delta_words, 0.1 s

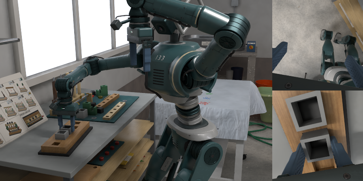R -332 554 1396, 0 100 0, -98 0 19, 45. L 8 193 1039, 0 100 0, -34 0 94, 110. Base. Camera 613, -1 26 97, 100 2 0

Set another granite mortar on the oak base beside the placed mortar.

R down 1 tipaway 0 open 14 L right 0 B500500500
